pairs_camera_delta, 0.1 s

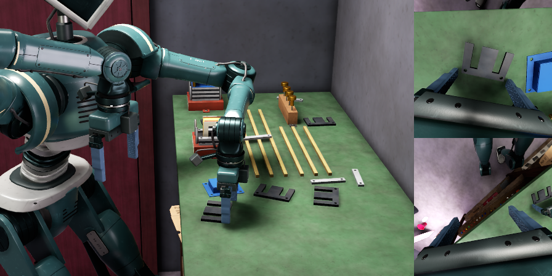R -183 51 1335, 0 92 39, 44 -35 83, 110. L 56 172 1642, 0 92 39, 18 -38 90, 106. Base. Camera 1623, 0 -92 -39

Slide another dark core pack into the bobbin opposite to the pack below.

R: position x=+0 y=+0 z=+0 | L: position x=+0 y=+6 z=+2 | base forward=+0 left=+0 turn_left=+0.0
